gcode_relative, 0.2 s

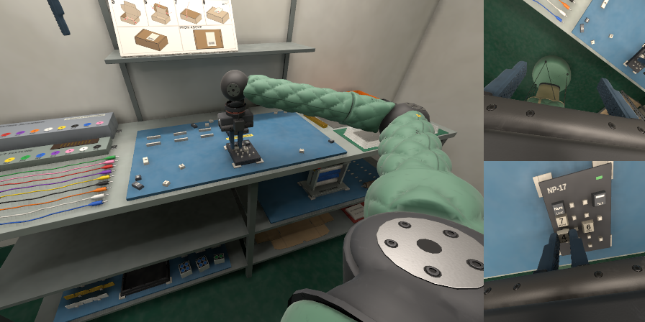R 621 -440 68, 0 0 -100, -36 -93 0, 17. L 640 -27 436, 0 0 -100, 0 -100 0, 110. Base. Camera 128 -60 462, 62 -51 -60, -64 -77 0

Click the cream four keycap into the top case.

T1 G91 G1 X0.1 Y0.0 Z-5.3 A0.0 B0.0 C0.0 S12.0
